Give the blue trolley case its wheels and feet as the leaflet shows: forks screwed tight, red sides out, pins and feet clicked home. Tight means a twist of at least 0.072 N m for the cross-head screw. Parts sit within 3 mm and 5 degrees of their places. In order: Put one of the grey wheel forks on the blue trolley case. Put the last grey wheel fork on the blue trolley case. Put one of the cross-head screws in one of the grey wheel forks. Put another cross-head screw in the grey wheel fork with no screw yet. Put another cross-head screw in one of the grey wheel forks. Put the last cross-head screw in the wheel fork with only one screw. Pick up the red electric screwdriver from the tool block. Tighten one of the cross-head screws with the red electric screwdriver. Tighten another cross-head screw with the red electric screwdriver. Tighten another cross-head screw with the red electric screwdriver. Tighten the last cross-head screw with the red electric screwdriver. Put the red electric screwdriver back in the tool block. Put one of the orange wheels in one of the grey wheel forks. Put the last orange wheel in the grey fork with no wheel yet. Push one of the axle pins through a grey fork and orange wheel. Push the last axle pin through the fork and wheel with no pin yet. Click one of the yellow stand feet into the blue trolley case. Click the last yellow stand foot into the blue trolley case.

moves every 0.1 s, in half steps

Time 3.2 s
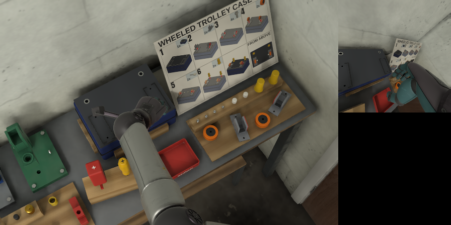C566 R481829393500600500540500592048t515517624i521580625m504580625r488581622l473583609e500734293

R626558532500546500500i500502500
R626558532500546500500
R625560531500546500500
R623560530500546500500
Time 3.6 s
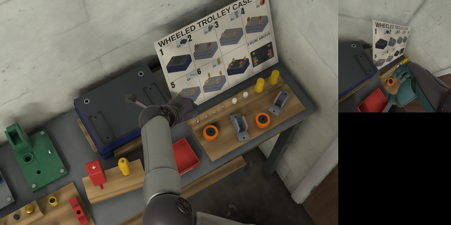C566 R503839399500600500564500577052t515514624i521581625m504580625r488581622l473583609e495739300

R623562530500546500500
R623564530500544500500
R623566530500542500500
R620568531501540498500
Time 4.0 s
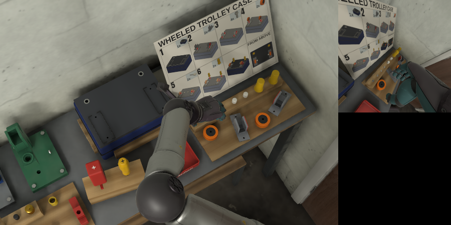C566 R524851404500600499582501558052t515514624i521581625m504580625r488581622l473583609e491746313

R619570530501540498500
R617572529500538500500
R614574530502536501500
R606576528502532501500
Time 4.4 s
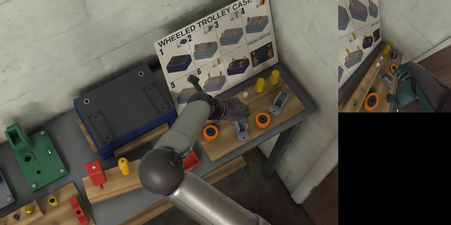C566 R543864410500600500593500538052t515514624i521581625m504580625r488581622l473583609e491756330

R591576522500526500500
R566564514500518500500
R542550507500512500500
R520528502
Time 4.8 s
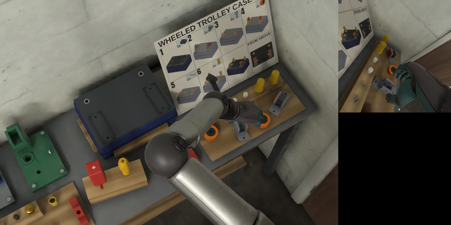C566 R554875412500600500596500527052t515514624i521581625m504580625r488581622l473583609e494766343

R509512500
hold
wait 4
R502498497
hold
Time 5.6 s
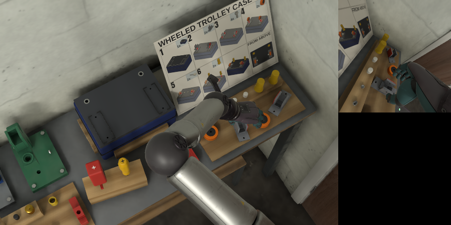C566 R555875413500600500596500527052t515514624i521581625m504580625r488581622l473583609e494767344

hold
hold
R504512497501502498500
R504526497
R502536497
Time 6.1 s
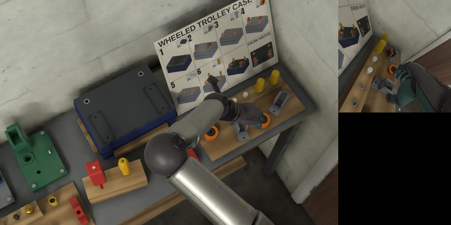C566 R555877412501600500596499526052t515514624i521581625m504580625r488581622l473583609e494769344

R501538498
R501532498
R503526499
hold
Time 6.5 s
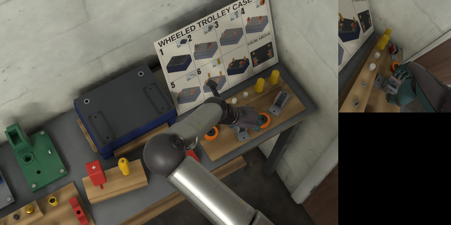C566 R555883412501600500597499526052t515514624i521581625m504580625r488581622l473583609e493773346

hold
R501500498502500501500
hold
hold
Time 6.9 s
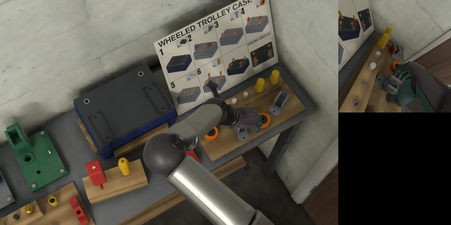C566 R555884412500600501597499526052t515514624i521581625m504580625r488581622l473583609e493774346

Rt500505500i500495500m500495500r500495500l500495500
hold
Rt500505500i500495500m500495500r500495500l500495500
Rt500504500i500495500m500495500r500495500l500495500
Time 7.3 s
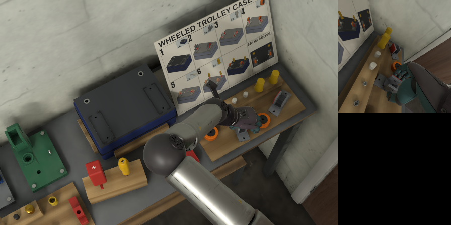C566 R555884412500600501597499526043t515518624i521576625m504576625r488576622l473578609e493774346

Rt500504500i500495500m500495500r500495500l500495500
Ri500495500m500495500r500495500l500495500
Rt500504500i500495500m500495500r500495500l500495500
Rt500504500i500495500m500495500r500495500l500495500
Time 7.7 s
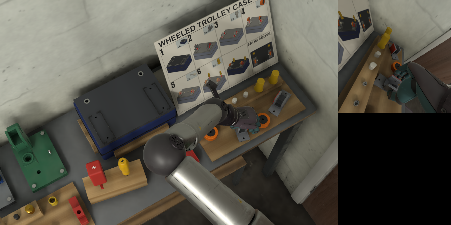C566 R555884412500600501597499526034t515521624i521570625m504570625r488570622l473572609e493774346

Rt500499500i500495500m499500500r500495500l500495500
Rt500507499i500497499m500499499r500496500l500496500
Rt501516496i500494498m500497498
Rt502524494i500491497m501494498
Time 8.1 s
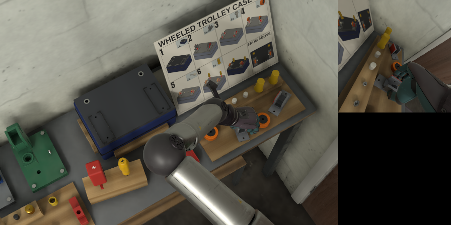C566 R555884412500600501597499526032t515522624i521569625m504570625r488565622l473567609e493774346

Rt502521494i499490497
Ri499487497m500492498r500499500l500499500
Rt501519495
Rr500499500
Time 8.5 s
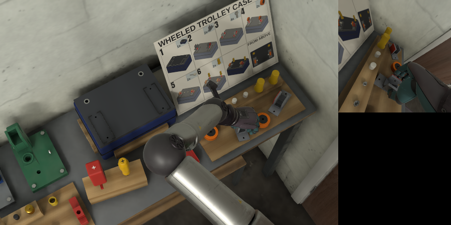C566 R555884412500600501597499526031t516524624i521569625m504570625r488564622l472566609e493774346

hold
hold
R502480497
R499458490
R490430469500496500500
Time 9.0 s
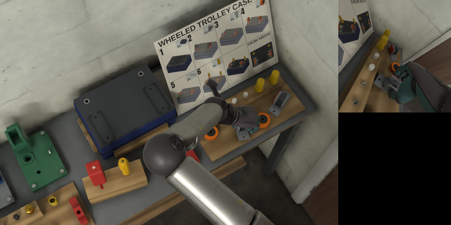C566 R554880412500600501597499526031t516524624i521569625m504569625r488564622l472566609e493772345

R477416448501494498500
R455410438502492497500
R433412439502492497500
R413418455502490497500
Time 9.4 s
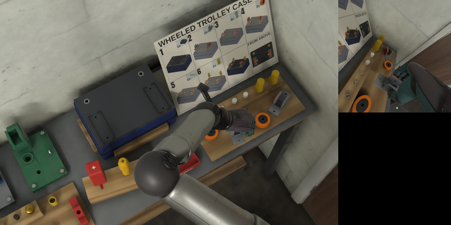C566 R546865402502600502595498531031t516524624i521569626m504569625r488564622l472566609e489760330

R399426475502490497500
R388436499502488497500
R382444518504488497500
R380454533504488497500
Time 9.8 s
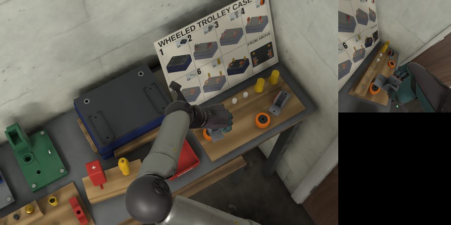C566 R526854402504600504593495537031t516524624i521569626m504569625r488564622l472566609e485756315

R382460546504488497500
R383470556504488497500
R387476562504490497500
R388484568504490497500
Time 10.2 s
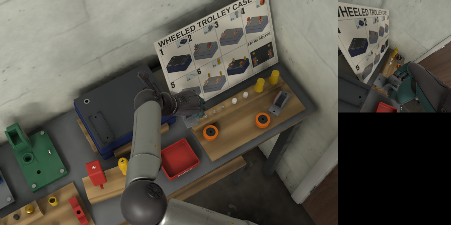C566 R506849412506600506590492543031t516524624i521569626m504569625r488564622l472566609e482760314

R391490572503490499500
R400500572503490499500
R414508567503492499500
R438518550
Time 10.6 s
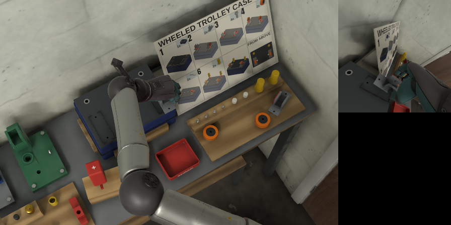C566 R489849424507599508588490547031t516524624i521569625m504569625r488564622l472566609e480769322

R461522533502496501500
R482518515
hold
hold
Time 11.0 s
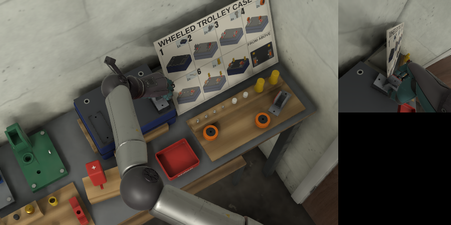C566 R485852428506599508587490548031t516524624i521569626m504569625r488564622l472566609e480774326

hold
R504502497501498498500
R504508497502496497500
R504512497
R504512497
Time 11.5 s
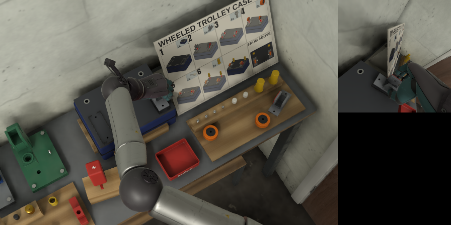C566 R485854428508599509586489550031t516524624i521569625m504569625r488564622l472566609e480775326

R502508492
R500504488
R500502488496500503500
R503502495492500507500
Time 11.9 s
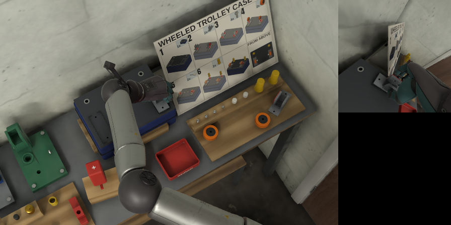C566 R485855427508599509586489550031t516524624i521569626m504570625r488564622l472566609e479775325

R506506501487500511500
R506508501487500511500t499519495
R504506500489500508500
R503504499
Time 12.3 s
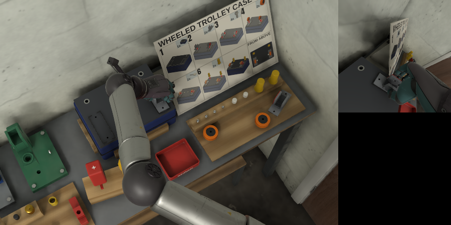C566 R485856427502600503586497551031t516524624i521569626m504570625r488564622l472566609e482773329

R504502500
R503500502
hold
hold
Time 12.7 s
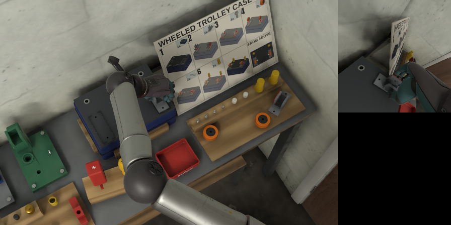C566 R485856427502600501586498551031t515524624i521569626m503569625r488564622l472566609e482773330

hold
Rt500510498i500494499m500496499
Rt501500500i500501500m500499500
Rt500498500i500502500m500502500r500502500l500502500
Rt500496500i500504500m500505500r500505500l500505500
Rt500494500i500507500m500508500r500512500l500513500
Rr500512500l500512500
